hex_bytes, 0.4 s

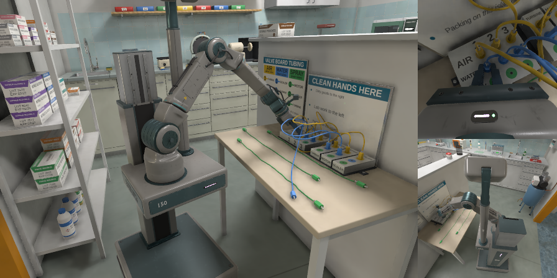R 411 433 1134, 64 77 -5, -8 0 -100, 16. Base. Camera 1193, -2 37 93, 100 5 0

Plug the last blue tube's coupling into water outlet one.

8037FF7D77F47F77F2B87800800800
